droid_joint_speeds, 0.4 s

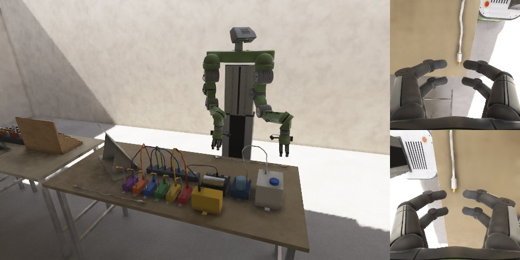R joints -25 -39 82 53 38 -121 64, 398 -69 82, 1 -6 -100, 100 2 1, 26, tips 18 -21 131, 18 21 131, -18 21 131, -18 -21 131. L joints 29 -28 70 63 44 -130 19, 400 385 101, 0 6 -100, -100 -3 0, 26, tips 18 21 131, 18 -21 131, -18 -21 131, -18 21 131. Torso joints 773. Base. Camera 1811 294 827, -87 -32 -38, -34 94 -3

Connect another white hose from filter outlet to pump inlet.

[-0.02, 0.01, 0.00, -0.02, 0.01, -0.02, 0.02, 0.79, 0.000, 0.000, 0.000, 0.000, 0.000, 0.000, 0.000, 0.000, 0.000, 0.000, 0.000, 0.000, 0.12, -0.02, -0.11, 0.06, -0.08, 0.13, -0.20, 0.79, 0.000, 0.000, 0.000, 0.000, 0.000, 0.000, 0.000, 0.000, 0.000, 0.000, 0.000, 0.000, 0.000, 0.000, 0.000, 0.000]
